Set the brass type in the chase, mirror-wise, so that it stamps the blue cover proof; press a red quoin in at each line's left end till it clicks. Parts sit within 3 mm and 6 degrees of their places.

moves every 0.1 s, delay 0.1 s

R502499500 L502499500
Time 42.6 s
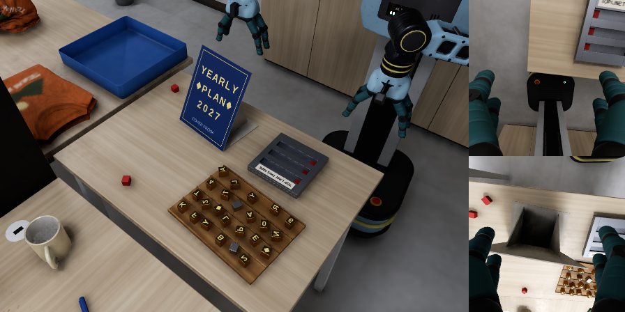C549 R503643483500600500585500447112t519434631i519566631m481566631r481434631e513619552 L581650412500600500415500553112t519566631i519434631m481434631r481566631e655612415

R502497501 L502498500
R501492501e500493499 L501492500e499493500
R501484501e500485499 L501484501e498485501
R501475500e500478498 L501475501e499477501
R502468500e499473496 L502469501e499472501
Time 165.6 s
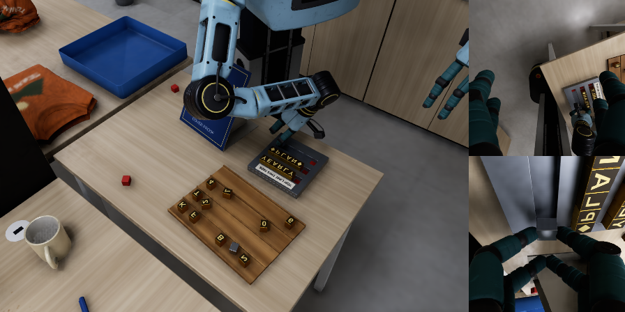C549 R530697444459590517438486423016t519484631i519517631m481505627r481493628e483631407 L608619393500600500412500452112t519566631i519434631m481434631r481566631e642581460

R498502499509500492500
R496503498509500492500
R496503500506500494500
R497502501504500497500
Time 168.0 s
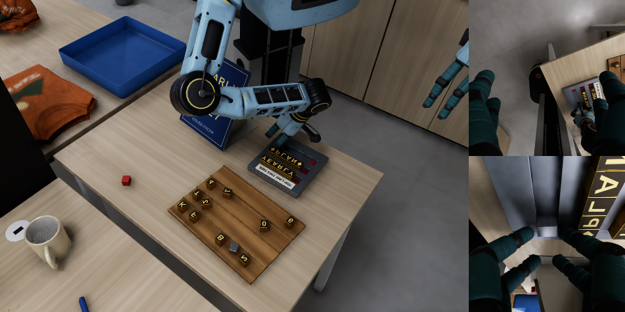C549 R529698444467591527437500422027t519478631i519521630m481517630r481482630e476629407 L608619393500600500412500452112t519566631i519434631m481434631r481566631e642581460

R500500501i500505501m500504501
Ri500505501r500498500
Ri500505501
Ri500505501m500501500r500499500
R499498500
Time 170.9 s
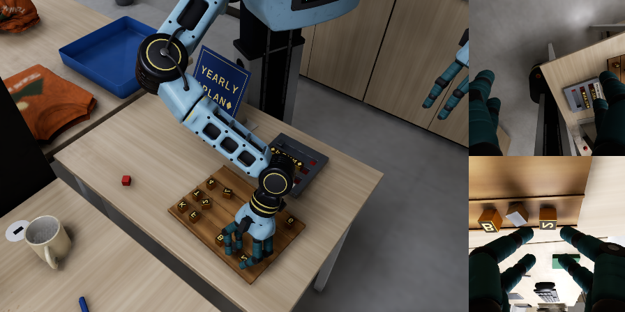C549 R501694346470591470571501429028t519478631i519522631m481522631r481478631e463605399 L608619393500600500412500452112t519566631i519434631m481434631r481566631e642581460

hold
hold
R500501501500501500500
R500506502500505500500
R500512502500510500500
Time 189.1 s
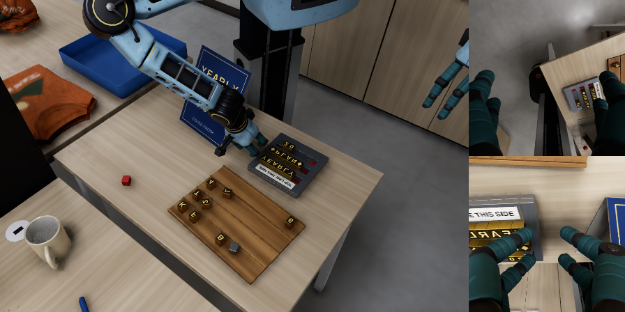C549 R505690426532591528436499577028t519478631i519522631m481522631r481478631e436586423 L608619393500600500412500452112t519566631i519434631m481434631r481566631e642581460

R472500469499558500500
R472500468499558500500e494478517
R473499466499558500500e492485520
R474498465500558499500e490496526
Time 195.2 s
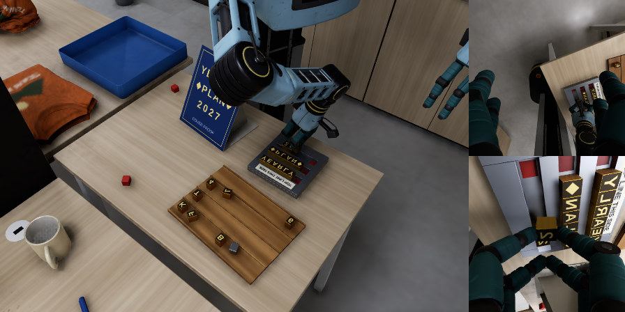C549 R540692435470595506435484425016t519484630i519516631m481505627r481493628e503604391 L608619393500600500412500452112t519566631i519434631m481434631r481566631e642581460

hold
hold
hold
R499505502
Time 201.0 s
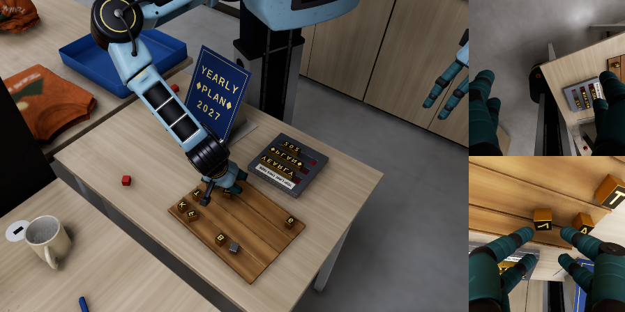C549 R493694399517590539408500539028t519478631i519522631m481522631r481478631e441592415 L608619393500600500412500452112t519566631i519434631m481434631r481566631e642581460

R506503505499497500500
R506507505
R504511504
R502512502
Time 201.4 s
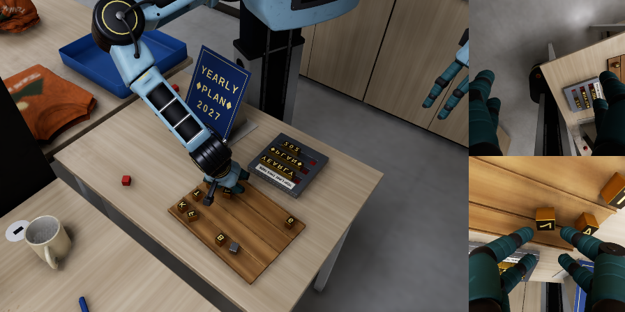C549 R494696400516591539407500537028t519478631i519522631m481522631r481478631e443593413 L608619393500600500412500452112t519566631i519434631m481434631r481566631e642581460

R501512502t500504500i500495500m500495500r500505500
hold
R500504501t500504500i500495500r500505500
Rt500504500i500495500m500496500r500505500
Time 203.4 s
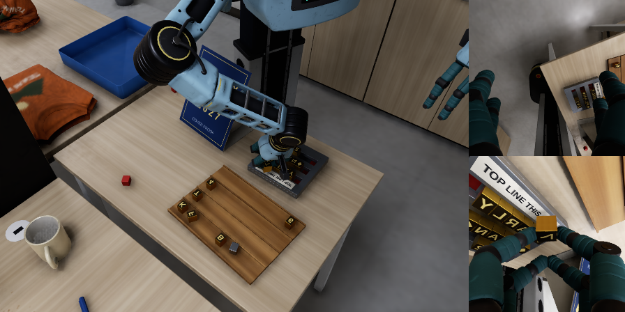C549 R524691419475590536408490463016t519484630i519516631m481506628r481495628e475597392 L608619393500600500412500452112t519566631i519434631m481434631r481566631e642581460

R565500543497454504500
R553502535498463503500
R538502526498474501500
R521502515499486500500t500511496i500481492m500492496r500508496
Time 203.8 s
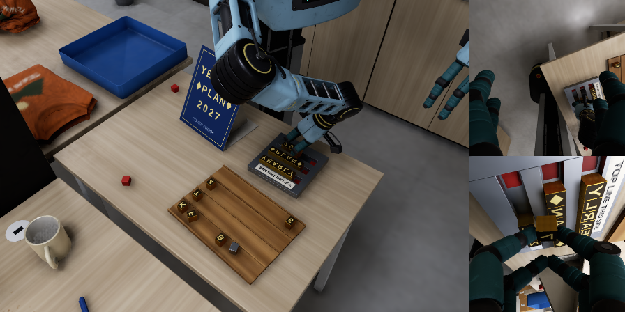C549 R542691430458589518434484427016t519484631i519516631m481506628r481495628e506603391 L608619393500600500412500452112t519566631i519434631m481434631r481566631e642581460

Rr500507496
Ri500482493m500493497r500507497
hold
hold
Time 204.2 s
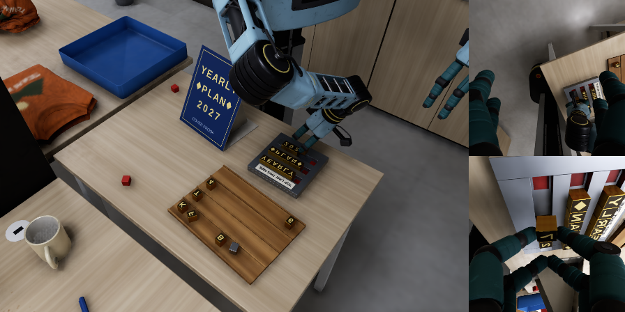C549 R544692432458589516438484423016t519484631i519516631m481507628r481495628e509604392 L608619393500600500412500452112t519566631i519434631m481434631r481566631e642581460

hold
R499505502
R498511502t500510497m500494497r500506497
R498513502i500483493
R499512502
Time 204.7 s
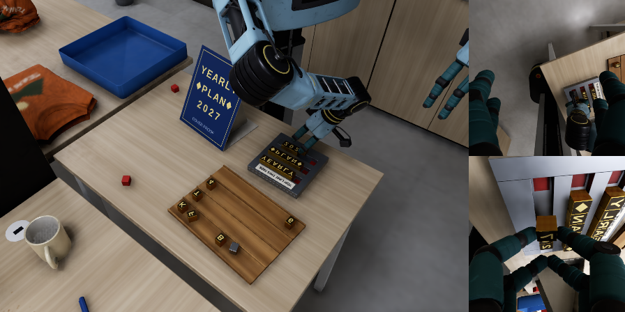C549 R544694432458589516438484423016t519484631i519516631m481507628r481495628e510605393 L608619393500600500412500452112t519566631i519434631m481434631r481566631e642581460

R500507503500500499500t500510496
R500504502501499498500
R499502501505499495500i500484494m500495498r500505498
R498503499508500493500t500509497
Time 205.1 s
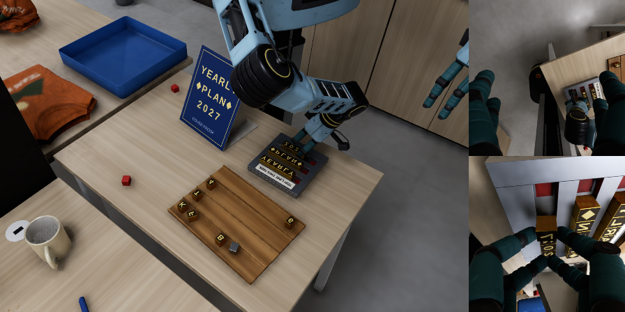C549 R544696433459590516438486423016t519484631i519517631m481507628r481495628e509607393 L608619393500600500412500452112t519566631i519434631m481434631r481566631e642581460

R497504498509500492500i500483493m500494497r500506497
R496505498508500493500
R496504500
R497502502
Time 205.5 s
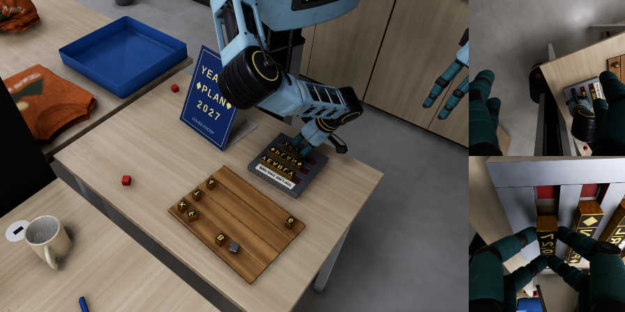C549 R543698432466591525437498422017t519484631i519517631m481507628r481494628e503607392 L608619393500600500412500452112t519566631i519434631m481434631r481566631e642581460

R497501502501500499500
hold
hold
hold
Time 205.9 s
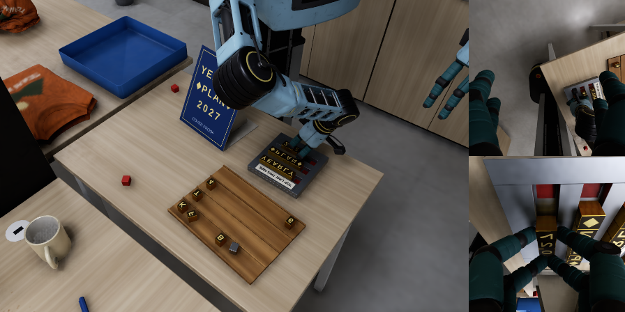C549 R543698432468591526437500422016t519483631i519516631m481507628r481494628e502607392 L608619393500600500412500452112t519566631i519434631m481434631r481566631e642581460

R500499501500500500500
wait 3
R500500501t500509497i500486495m500495498r500505498
R499500501t500504499i500494498m500498499r500502499
R499501502t500499500i500501500m500501500r500499500
Rt500497500i500503500m500503500r500497500
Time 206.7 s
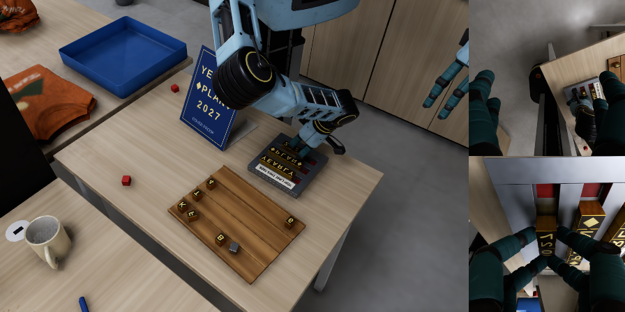C549 R543698432468591526437500422017t519483631i519517631m481507628r481494628e502607392 L608619393500600500412500452112t519566631i519434631m481434631r481566631e642581460

Rt500495500i500505500m500505500r500495500
Rt500494500i500506500m500510501r500489501
Rt500494500i500506500m500511502r500488502
Rt500495500i500506500m500509502r500490502
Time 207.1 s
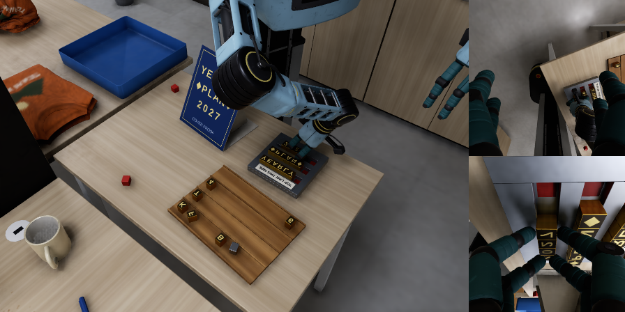C549 R543698432468591526437500422025t519478631i519520631m481513629r481487629e502607392 L608619393500600500412500452112t519566631i519434631m481434631r481566631e642581460

Ri500505501m500506502r500493502
Rt500499501i500504501
R499500500t500502500i500498500m500498500r500502500
Rt500506499i500492498m500492498r500509498
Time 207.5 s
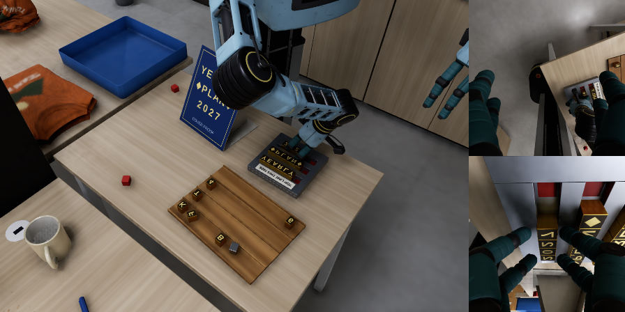C549 R543698433468591526437500422030t519476631i519522630m481521631r481479631e502607392 L608619393500600500412500452112t519566631i519434631m481434631r481566631e642581460

R499500500t500510497i500485496m500486495r500515495
R499497501t500501501i500502501m500504501r500497501
R500494501t500498501i500506502r500492502
R500489501t500496502i500508502m500510503
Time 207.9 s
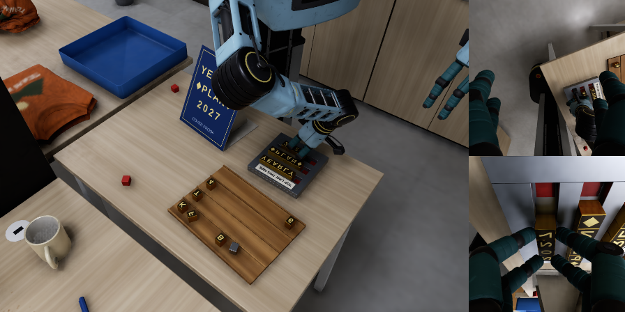C549 R542698432468591526437500422021t519480630i519517630m481514629r481487629e501607392 L608619393500600500412500452112t519566631i519434631m481434631r481566631e642581460

R500485501t500498500i500504501
R496483496500499501500t500499500i500501500
R491484487500498501500
R480488471500496501500
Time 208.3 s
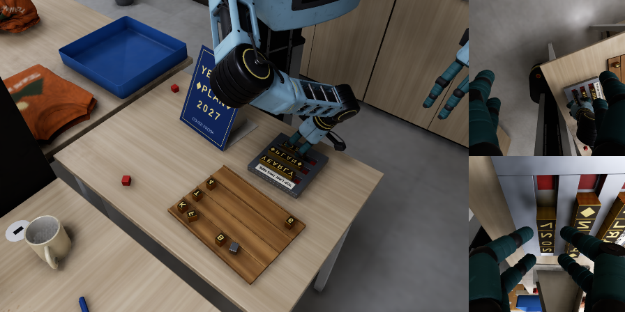C549 R542693432467591526438500422029t519478631i519523631m481521631r481478631e499604391 L608619393500600500412500452112t519566631i519434631m481434631r481566631e642581460

R470492455500494500500
R461495442500492500500
R456497435500491500500
R454499432500491501500
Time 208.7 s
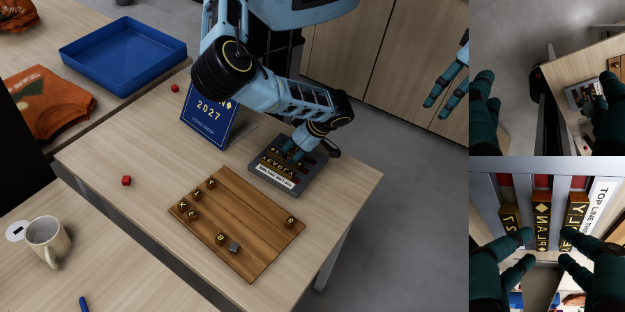C549 R531691414466591524444500417028t519478631i519522631m481521631r481478631e487598390 L608619393500600500412500452112t519566631i519434631m481434631r481566631e642581460

R453499431500491501500
R454499431500490501500
R454499431499490501500e477489505
R453500431499490501500e483490504
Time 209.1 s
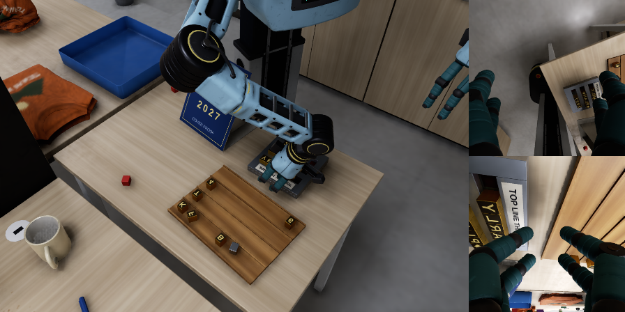C549 R517690394463591521452501412028t519478631i519522631m481522631r481478631e476595392 L608619393500600500412500452112t519566631i519434631m481434631r481566631e642581460

R453500431499490501500
R454501432499490500500
R456503434499491500500
R463508445499492500500
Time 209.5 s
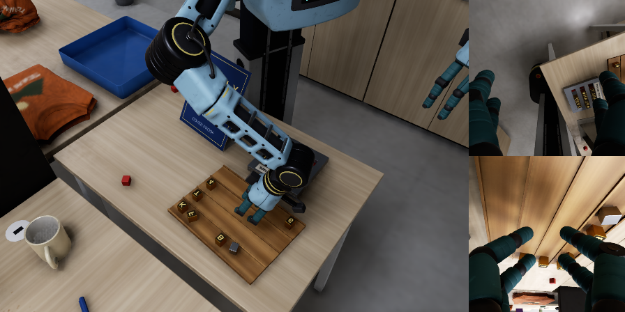C549 R502691371461591517461501408028t519478631i519522631m481522631r481478631e472593393 L608619393500600500412500452112t519566631i519434631m481434631r481566631e642581460

R473512460499494501500
R484511477
R493507489
hold
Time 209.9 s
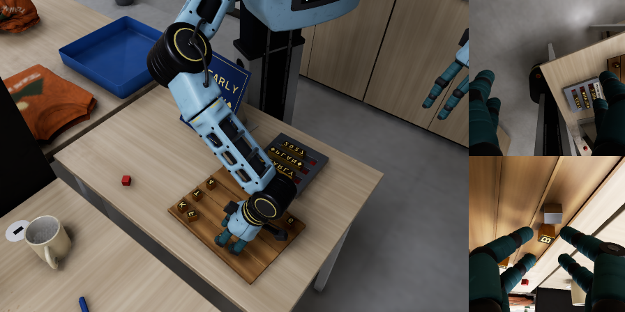C549 R493694358460590515467501406028t519478631i519522631m481522631r481478631e474596392 L608619393500600500412500452112t519566631i519434631m481434631r481566631e642581460

hold
hold
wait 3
R501499502
hold
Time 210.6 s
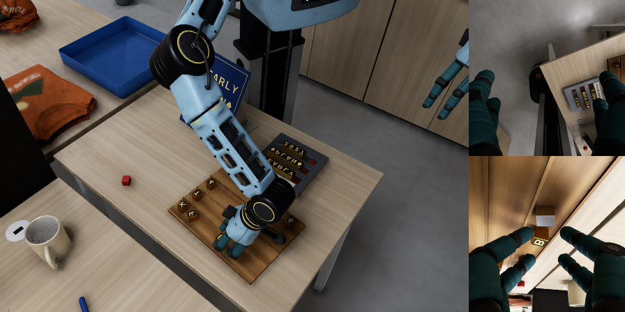C549 R493695357460590514467500406028t519478631i519522631m481522631r481478631e474596392 L608619393500600500412500452112t519566631i519434631m481434631r481566631e642581460

R501499501
hold
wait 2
R501505502499501500500
R501511503499502500500
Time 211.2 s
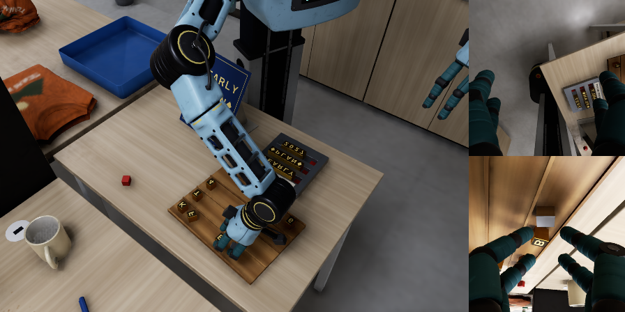C549 R493695357460590514467500406028t519478631i519522631m481522631r481478631e474596392 L608619393500600500412500452112t519566631i519434631m481434631r481566631e642581460

R501514503
R501513503t500505500i500495500m500495500r500505500
R501508502
Rt500505500i500495500m500495500r500505500
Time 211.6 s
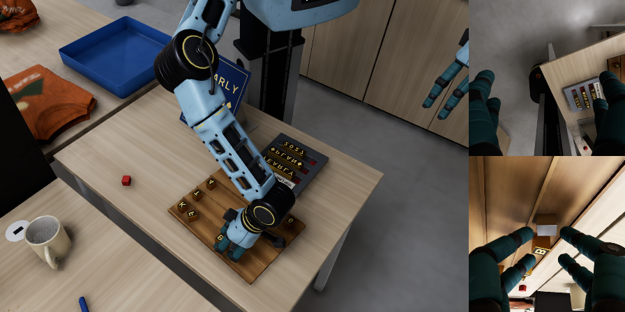C549 R494699358460590515465500406025t519480631i519521631m481520631r481480631e476599392 L608619393500600500412500452112t519566631i519434631m481434631r481566631e642581460

R500501501t500505500i500495500m500495500r500505500
Rt500503499i500495498m500495498r500505498
Rt500505498i500491497m500492497r500509497
R500498501t500508497i500487495m500490496r500511496
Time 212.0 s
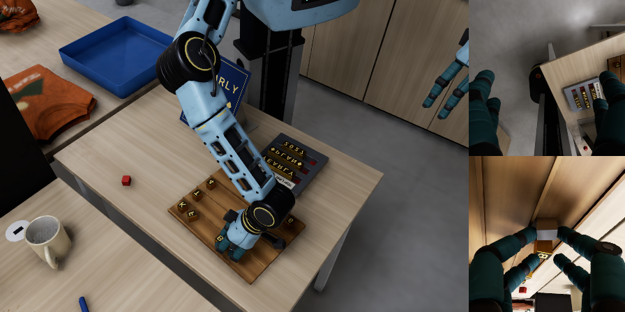C549 R494700358460591515465500406018t519483631i519518631m481514630r481485631e477599392 L608619393500600500412500452112t519566631i519434631m481434631r481566631e642581460

R500492501t500509497i500487495m500491497
R501484502t500509497i500486495m500491497r500509497
R505477508499501500500t500510497i500485495m500491497r500509497
R512475517499502500500i500483494m500494497r500507497
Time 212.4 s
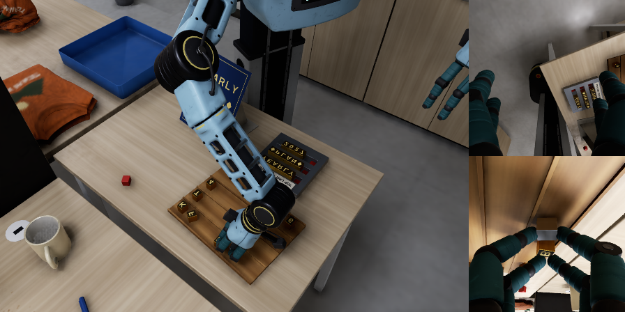C549 R494697358460591514466500406017t519484631i519517631m481506628r481493628e474597392 L608619393500600500412500452112t519566631i519434631m481434631r481566631e642581460

R524478533499504501500t500511496i500482493m500493497r500507497
R535483548498506501500t500512495i500481492m500492496r500508496e501489498
R544490560497508502500t500513495i500480492m500491496r500509496
R548495566497509502500t500512495i500481492m500492496r500508496
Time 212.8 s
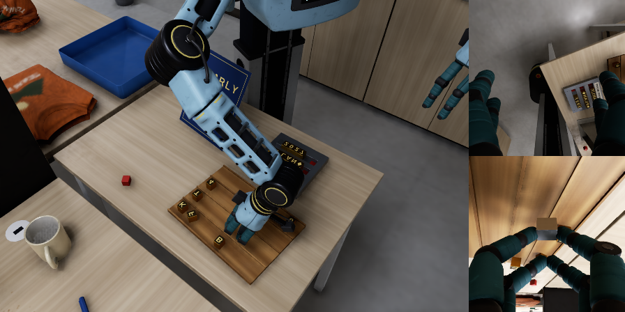C549 R502691368460591514461497408016t519484631i519517631m481506628r481494628e473593392 L608619393500600500412500452112t519566631i519434631m481434631r481566631e642581460

R550498568497509502500t500511496i500482493m500493497
R551499569497509502500r500507497
R551499569497510502500m500494497
R551499569497510502500
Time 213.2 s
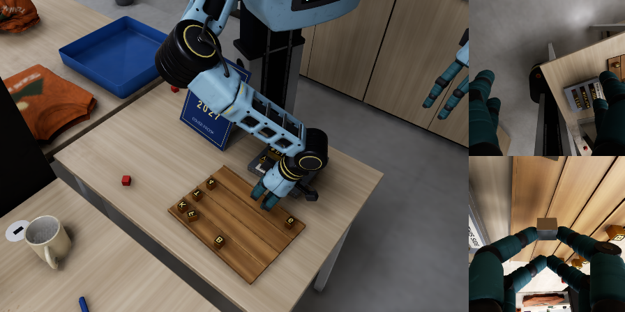C549 R518690390459590513453492412016t519484631i519517631m481506628r481494628e481595390 L608619393500600500412500452112t519566631i519434631m481434631r481566631e642581460

R551500570498510502500
R551500570498509502500t500510496i500483493r500506497e552514499
R551501569497509502500m500494497
R548502565497508502500
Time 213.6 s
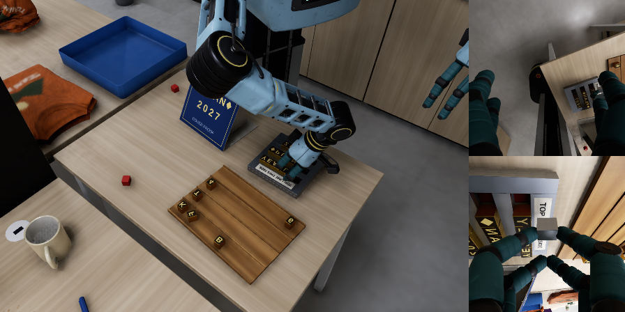C549 R535690412458590514444487418016t519484631i519517631m481506628r481494628e498599390 L608619393500600500412500452112t519566631i519434631m481434631r481566631e642581460

R539505553498507501500
R528506538499505500500
R515505522
Ri500482493m500493497r500507497
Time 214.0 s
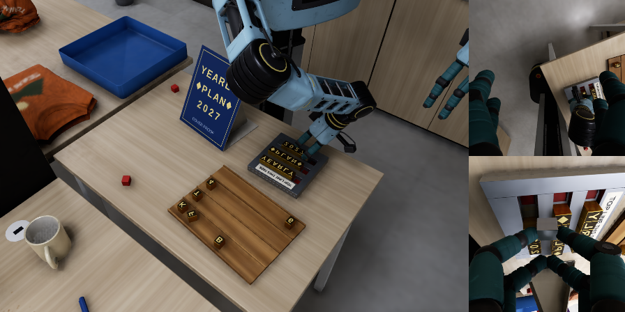C549 R547692428458589515439484423016t519484630i519517631m481506628r481494628e510605393 L608619393500600500412500452112t519566631i519434631m481434631r481566631e642581460

hold
hold
hold
hold
hold
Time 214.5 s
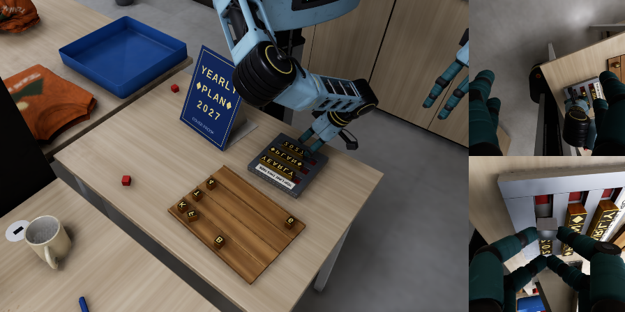C549 R548692429458590515438484423016t519484630i519517631m481506628r481494628e511605393 L608619393500600500412500452112t519566631i519434631m481434631r481566631e642581460

hold
R499500500
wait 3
R499505502
R498510503
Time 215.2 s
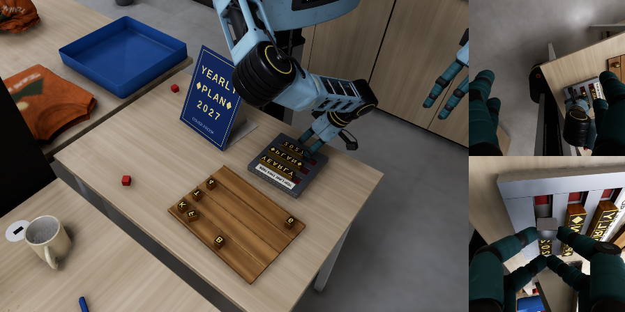C549 R548692429458590515438484423016t519484630i519517631m481506628r481494628e511605393 L608619393500600500412500452112t519566631i519434631m481434631r481566631e642581460

R498513503
R499511502
R500507502
R501504502502501499500
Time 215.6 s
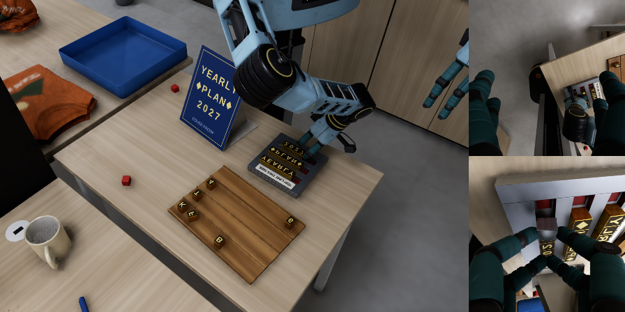C549 R547696430458590515438484423016t519484630i519517631m481506628r481494628e511607394 L608619393500600500412500452112t519566631i519434631m481434631r481566631e642581460

R500503501505501496500
R498502499508500493500
R496503499509500492500
R496503499508500493500
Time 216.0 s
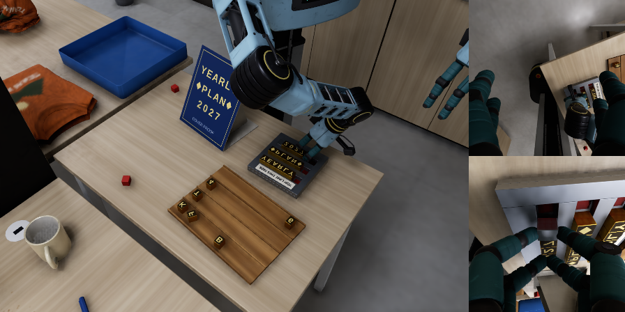C549 R547697429462590521437492423016t519484630i519517631m481506628r481494628e507608393 L608619393500600500412500452112t519566631i519434631m481434631r481566631e642581460

R496502500505500495500
R497501501503500497500
hold
hold
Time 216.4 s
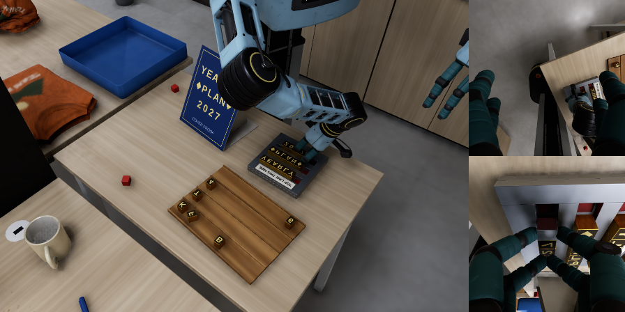C549 R546698429467591526437500422016t519484630i519517631m481506628r481494628e503608392 L608619393500600500412500452112t519566631i519434631m481434631r481566631e642581460

Ri500481492m500493496r500507496
hold
R499501502
Rt500512496i500480492m500492496r500508496
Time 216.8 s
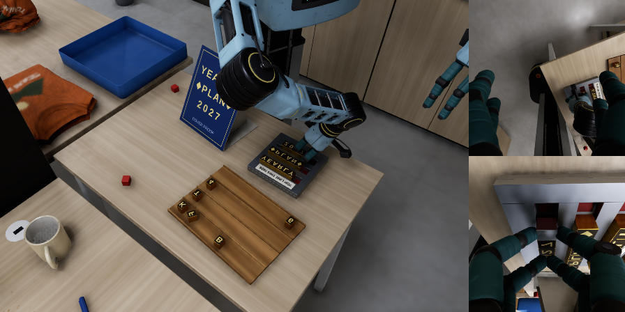C549 R546698429468591526437500422016t519484630i519516631m481506627r481494628e503608392 L608619393500600500412500452112t519566631i519434631m481434631r481566631e642581460

R500499501500500500500r500509496
Ri500480491
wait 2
R500500501t500507498i500487496m500495498r500505498
R499500501t500501500i500498500m500499500r500501500
R499501502t500498500i500502500m500502500r500498500
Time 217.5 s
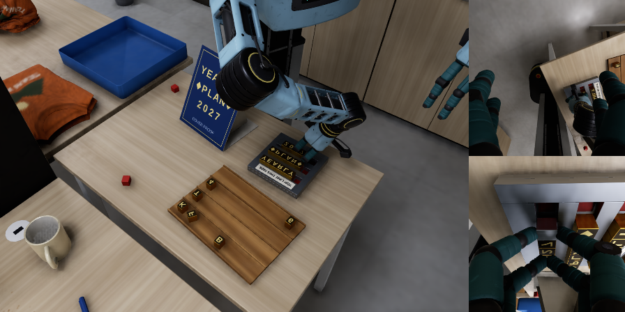C549 R546698429468591526437500422017t519484631i519517631m481506628r481494628e503608392 L608619393500600500412500452112t519566631i519434631m481434631r481566631e642581460

R499501501500500501500t500496500i500504500m500504500r500496500
Rt500495500i500506500m500509501r500491501
Rt500494500i500506500m500511502r500489502
Rt500494500i500507500m500511502r500490502
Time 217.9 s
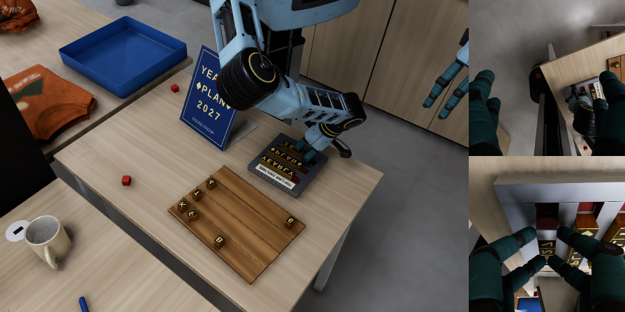C549 R546698429467591526437500422023t519480631i519519631m481511628r481488629e503608392 L608619393500600500412500452112t519566631i519434631m481434631r481566631e642581460

Rt500495500m500508502r500492502
Ri500506500
R499500501i500506501m500503501
hold
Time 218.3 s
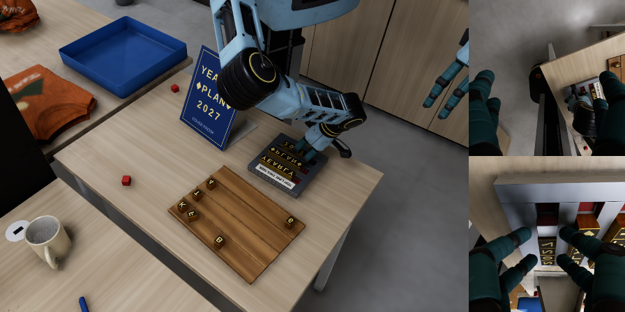C549 R546698430467591526437500422030t518475631i519521630m481520631r481480631e503608392 L608619393500600500412500452112t519566631i519434631m481434631r481566631e642581460

Rt500499501i500506502r500499500
R499498500i500506502
R499496500t500500501i500506502
R499492500t500501500i500506502
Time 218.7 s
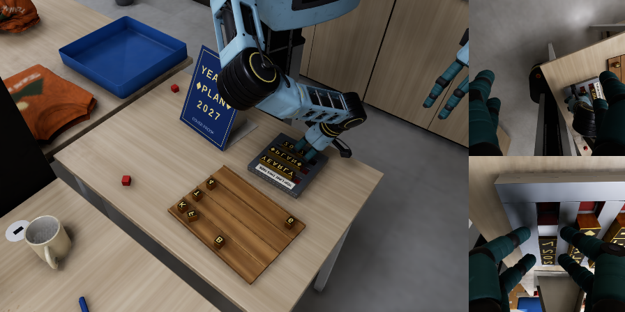C549 R546698430467591526437500422033t518474631i519523631m481521631r481478631e503608392 L608619393500600500412500452112t519566631i519434631m481434631r481566631e642581460

R499487500t500504499
R497484499500501500500
R490484496500502500500t500503500
R478486488500505500500i500497499
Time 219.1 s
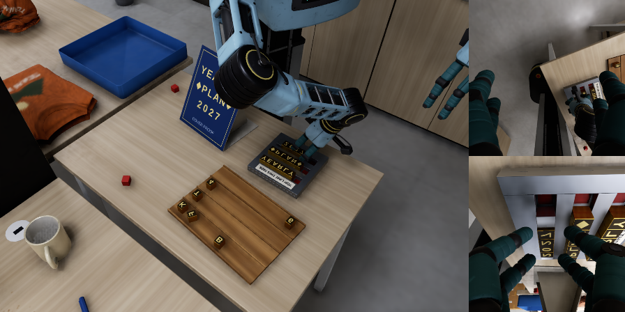C549 R545693429467591526437500423033t518478631i519528632m481521631r481478631e501605391 L608619393500600500412500452112t519566631i519434631m481434631r481566631e642581460

R460490477500508500500i500495499
R445493467500511500500
R434496461500513500500
R430498458500514501500
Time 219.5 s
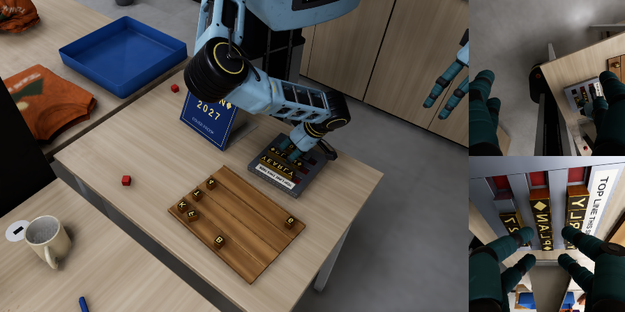C549 R530690419471591530428500430029t518478631i519523631m481521631r481478631e482600391 L608619393500600500412500452112t519566631i519434631m481434631r481566631e642581460

R428499457500515501500i500499500
R428499457500515501500
R427499457500515501500e445485528
R427500456500515501500
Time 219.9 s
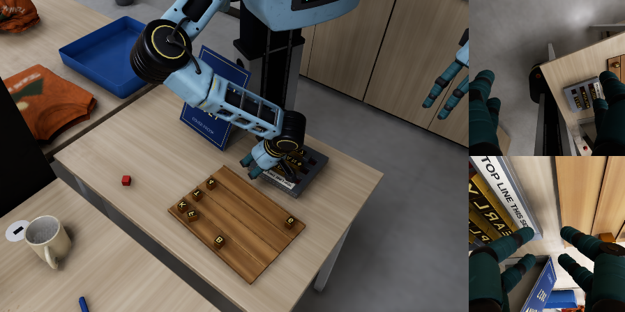C549 R507690405477591535417501443028t518478631i519523631m481521631r481478631e459595399 L608619393500600500412500452112t519566631i519434631m481434631r481566631e642581460

R427500456500515501500
R428501456500514501500
R429502457499514501500
R435505461499513501500
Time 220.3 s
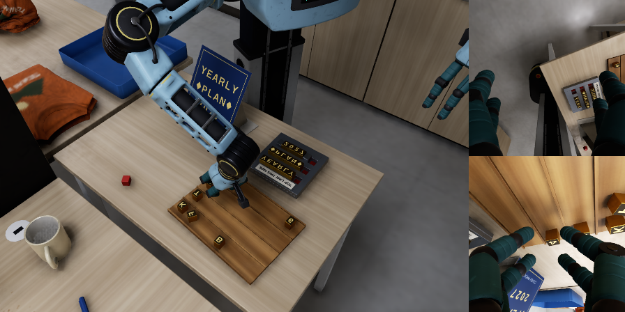C549 R484691391483591539409501458028t518478631i519522631m481521631r481478631e448592408 L608619393500600500412500452112t519566631i519434631m481434631r481566631e642581460

R449509470499510501500
R466510480499507501500
R482507489
hold
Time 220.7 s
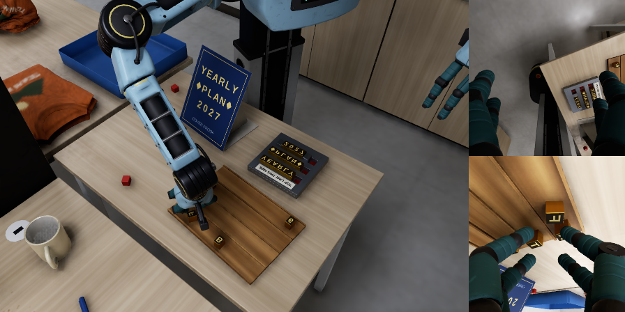C549 R470694382487591540405501468028t518478631i519522631m481521631r481478631e447593409 L608619393500600500412500452112t519566631i519434631m481434631r481566631e642581460

hold
hold
hold
R499506502500498500500
R498513503500496500500
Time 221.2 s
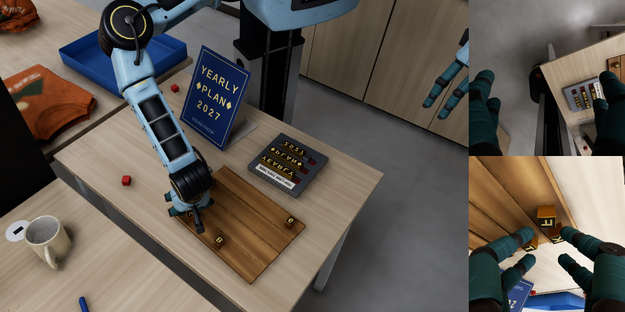C549 R469694382486591540405500468028t518478631i519522631m481521631r481478631e447593409 L608619393500600500412500452112t519566631i519434631m481434631r481566631e642581460

R498516503
R500514502
hold
hold
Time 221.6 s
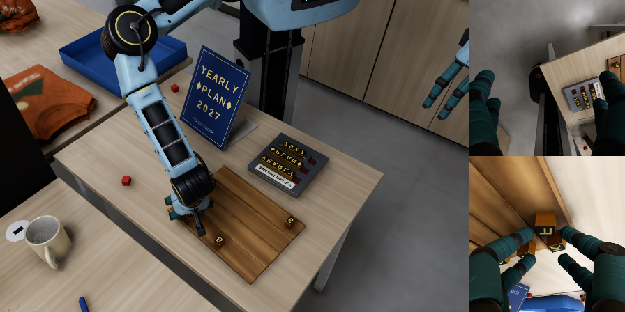C549 R469699382485590540407500464028t518478631i519522631m481521631r481478631e449595407 L608619393500600500412500452112t519566631i519434631m481434631r481566631e642581460

hold
R500500502t500505500i500494500m500496500r500505500
hold
Rt500505500i500494500m500496500
